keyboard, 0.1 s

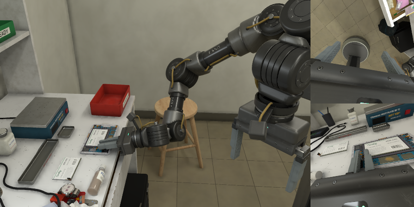R -197 636 844, -97 24 7, 8 2 100, 12. L 202 381 430, 0 100 0, -65 0 76, 110. Camera 656, 0 49 87, 100 1 0

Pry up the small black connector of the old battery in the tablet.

-
